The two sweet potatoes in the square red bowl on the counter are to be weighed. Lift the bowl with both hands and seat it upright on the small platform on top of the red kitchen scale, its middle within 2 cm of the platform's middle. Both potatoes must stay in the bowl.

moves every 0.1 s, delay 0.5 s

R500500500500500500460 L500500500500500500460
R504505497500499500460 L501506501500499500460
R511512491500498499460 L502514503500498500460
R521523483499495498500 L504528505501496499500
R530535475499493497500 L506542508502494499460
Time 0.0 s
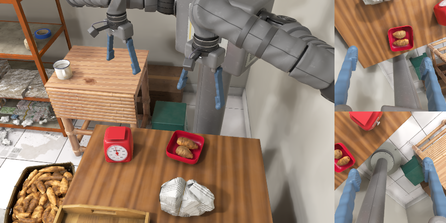C543 R454644463500600500423500564124e405603526 L519634407500600500423500564124e591591371

R537544471498491496460 L507552510502493498460
R540550469497490496460 L507558512503492498460
R540553470496490496460e512543464 L507561512503492499464
R540555471495490496474e514545468 L507562513503491499500
R540555472495490496500e515546471 L507563512502491500500
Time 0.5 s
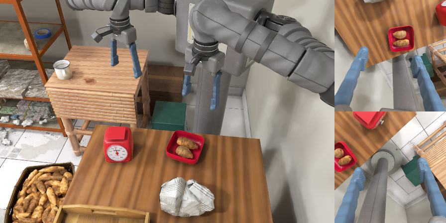C543 R458648459501600500421501561092e405604522 L520639408501600500421500561084e592593371

R540555472494490496500 L507564512502490500500
R541554471494490496500 L508564511502490501500e512545503
R543553470494490496500 L509564509502489501500
R541551471494491496500 L510562508502490501500
R537549474495492496500 L509559507501491501500
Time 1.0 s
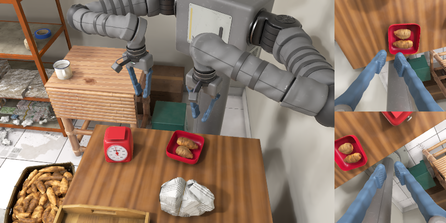C543 R472666449506600497414506551017e409619507 L523660412503600504415500553016e593608369

R528543479496495497500e519534487 L507552506501493501500
R520537485497497498500e515529493 L505542504500495501500
R512526491 L503529503
R505515496 L502516502
hold
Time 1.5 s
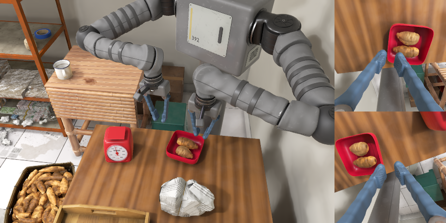C543 R490690436512599492408515537017e417635496 L526688416502600507408499540016e597624370

L500502500
R500501500
hold
hold
R501505500 L500505501
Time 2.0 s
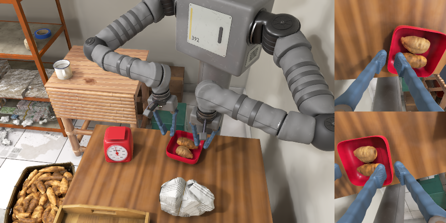C543 R496702432515598489407518534017e423645492 L528701418500600507406498535016e600633373

R502514499 L500514502
R503521499 L500521503
R504525498 L500525503
R504524498 L500525503
R504522498 L500523502
R503519498 L500519502
R502515498 L501515501
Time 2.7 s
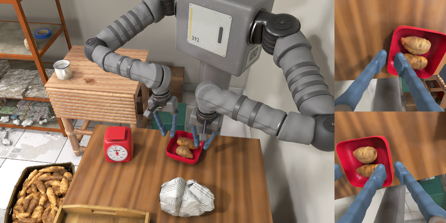C543 R497703431515598489408518534017e423646492 L528703418500600507406498535016e600634373

R501510499 L500510501
L500506500
hold
R500501500500499500483 L500501500500500500484
hold
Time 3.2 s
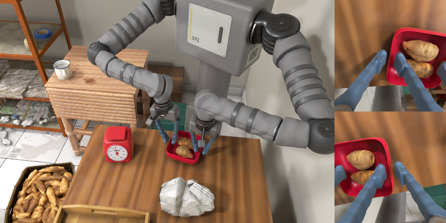C543 R498712431515598489408518534017e425650493 L527712419500600507406498535016e600639374

hold
hold
hold
hold
hold
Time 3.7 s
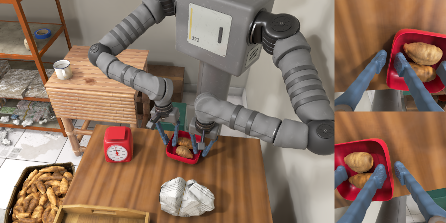C543 R499715430515598489408518534017e426652493 L528715419500600507406498535016e600640375

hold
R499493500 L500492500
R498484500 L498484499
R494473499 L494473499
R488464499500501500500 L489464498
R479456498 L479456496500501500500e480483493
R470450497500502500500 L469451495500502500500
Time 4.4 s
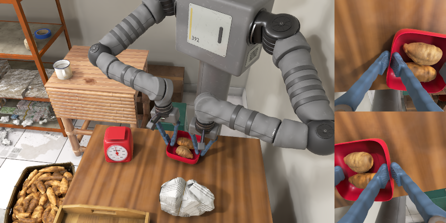C543 R499715430515598489407518533001e426652493 L527715419500600507406498535001e600641375

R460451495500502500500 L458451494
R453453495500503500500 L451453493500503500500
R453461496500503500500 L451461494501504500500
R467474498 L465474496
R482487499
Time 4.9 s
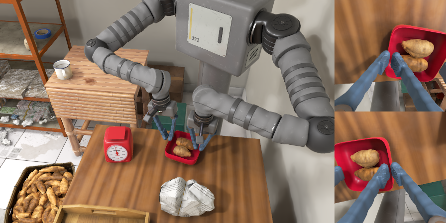C543 R495705430515598489407518534002e423645492 L524705419500600507406498535002e597636373

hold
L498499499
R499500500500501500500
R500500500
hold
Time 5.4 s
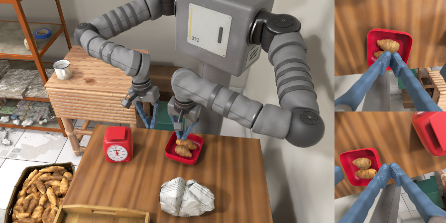C543 R480689428514598488409518536000e415632499 L509689416500600507408498538000e580627371

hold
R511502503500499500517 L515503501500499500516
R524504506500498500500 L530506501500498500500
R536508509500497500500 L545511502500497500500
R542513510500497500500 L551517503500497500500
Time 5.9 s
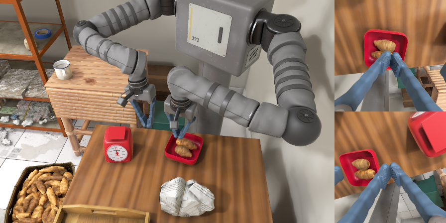C543 R477687428514598488409518537000e414631499 L506687416500600508408497539000e579626371

R539525508500497500500 L545527504500497500500
R533536504e516527487 L535536504
R523543500e515530493 L522542504
R515544497e513529497 L511542504
R510540497e511525500 L504538503
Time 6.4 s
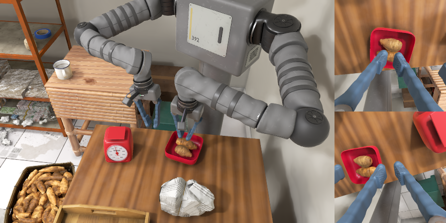C543 R483688430515598488408518536017e416632497 L513688416500600508407497538016e586627371

R506535497 L501533502
R504529497 L501528502
R504524497 L500523502
R503520498 L500518501
R502515498 L500514502
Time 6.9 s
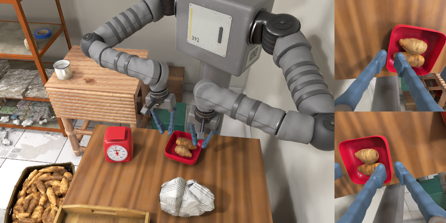C543 R494699431515598489408518534017e421642492 L526700418500600508406497535016e599634373

R501509499 L500509501
hold
R500502500
R500501500500500500483 L500500500500500500484
L500500500
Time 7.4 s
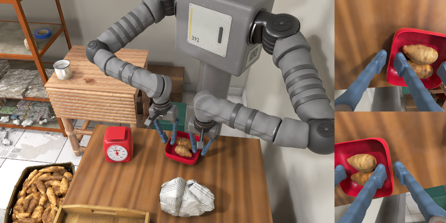C543 R497713430515598489408518534017e424648492 L526713418500600508406497535016e600639374

hold
hold
hold
hold
hold
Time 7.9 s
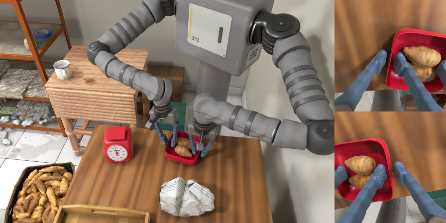C543 R497715430515598489408518534017e425650492 L526715419500600508406497535016e600640375

hold
R499492500 L499493500
R498484500 L498485500
R495473499 L494473499
R490464498e491481500 L489464498
R480455497500501500500e486475504 L480456496500501500500
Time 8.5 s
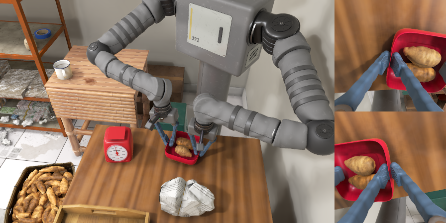C543 R497715430515598489408518534001e425650492 L526715419500600508406497535001e599640375

R471450497 L470451495
R461449496500502499500 L460450493500502500500e460478494
R455452496500503499500 L453453493500503500500
R449457497500504499500 L448457492500504500500
R446463498500505500500 L444463493500505500500
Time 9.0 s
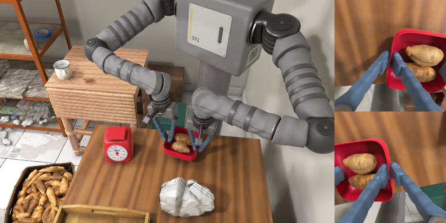C543 R495707429515598489408518534001e423645492 L524707418500600508406497535001e598637373

R442471501500507500500 L440472495500506500500
R440480505500508500500e483486535 L436480497500508500500
R438486509500509500500 L433487501500508501500
R437490511500509500500 L433491503500508501500
R438491511500507500500 L435492504499507501500e443492521
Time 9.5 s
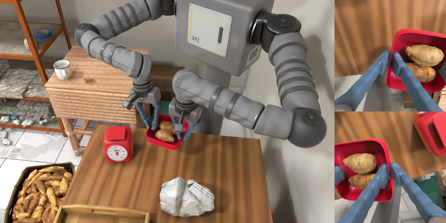C543 R479688428514598488409518537001e416633497 L507688415500600508408497539001e583628371

R441492510500506500500 L439493504499505501500
R448494508 L446495504499504501500
R456497506500504501500 L454498503499503501500
R467503504 L466504502
R478507503 L477508501
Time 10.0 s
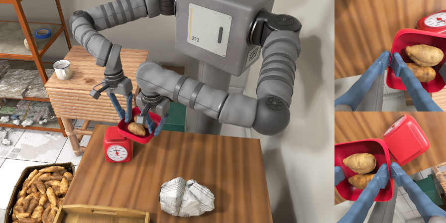C543 R455681430513598487414518547001e409626511 L482681415502600508413498549001e559621374

R487507502500501500500 L487508501
R494504501 L494505500
hold
L500501499500500500500
hold
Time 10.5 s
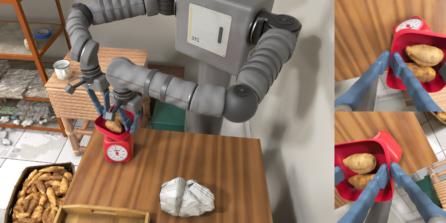C543 R437680432512598486416518551001e406623521 L463680416502600508415498553001e541618383

hold
R500504500 L500505500
R500509500 L500509500
R500513500 L500513500
R500514500 L500514500
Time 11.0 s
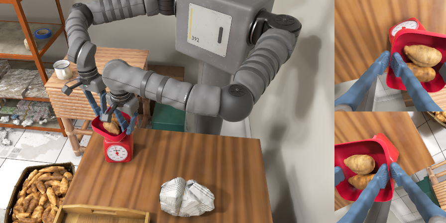C543 R434682433512598486416518552001e405624522 L460681416501600508415497553001e538619384

R500513500 L500513500
R500511500 L500511500
R500508501 L500508500
R500505501 L500506500
R500503501
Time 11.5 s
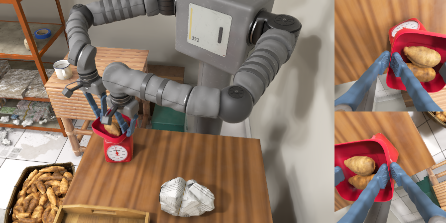C543 R434684432512598486416518552001e406625522 L460684416502600508415497553001e538620384

hold
hold
R500501500
hold
hold
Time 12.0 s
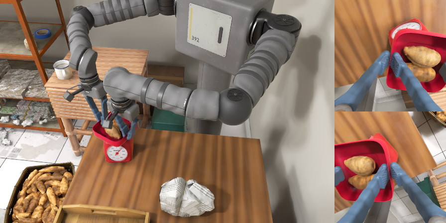C543 R434688433512598486416518552001e406627523 L460688416502600508415497553001e538623385

hold
hold
hold
hold
R500501500500500500511 L500501500500500500510
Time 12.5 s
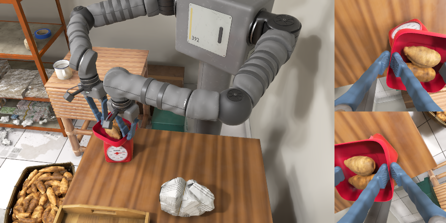C543 R434688433512598486416518552001e406627523 L460688416502600508415497553001e538623385

hold
hold
hold
hold
hold
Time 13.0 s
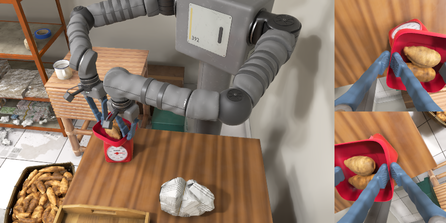C543 R434688433512598486416518552001e406627523 L460688416502600508415497553001e538623385

L500499500
R500494501 L500494500
R499486502 L500486499
R497473504 L500473498
R495462505e497484505 L500462497e500479498
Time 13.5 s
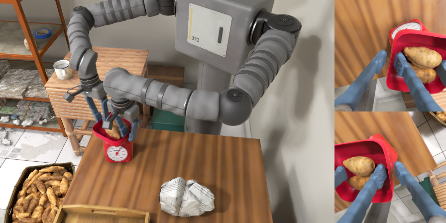C543 R434689433512598486416518552017e406627523 L460689416502600508415497553016e539623385

R494454507 L499454496e499474498
R494451507500500500540 L499450496500500500540e499471499
R495455507500500500540 L499454497500500500540
R496463506500500499540 L500462498500500500540
R497475504500500499540 L500475498500500500540
R498486502500500500540 L500486499500500500540
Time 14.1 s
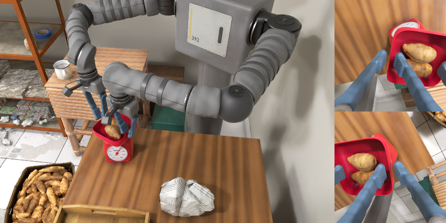C543 R434684433512598486416518552017e405624524 L460684416502600508415497553016e539619384

R499494501501500500540 L500494500500500500539
R500498500501500500524
hold
L500500500
hold
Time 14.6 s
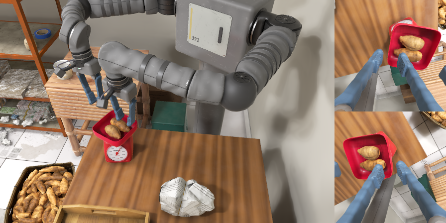C543 R431666436512598485417518552038e404616526 L460665414501600508415497553042e538609384

hold
hold
hold
hold
hold
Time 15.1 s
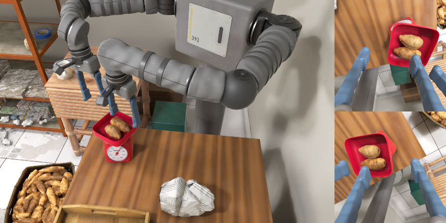C543 R431664436512598486416518552081e404615525 L460664414501600508415497553081e538608384

hold
hold
hold
hold
hold
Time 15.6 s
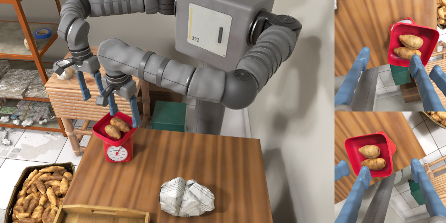C543 R431664436512598486417518552081e404615525 L460664414501600508415497553081e538607384

hold
hold
hold
hold
hold
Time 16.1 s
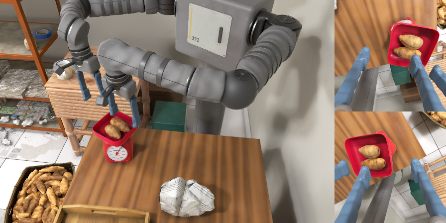C543 R431664436512598486417518552081e404615525 L460664414501600508415497553081e538607384

done
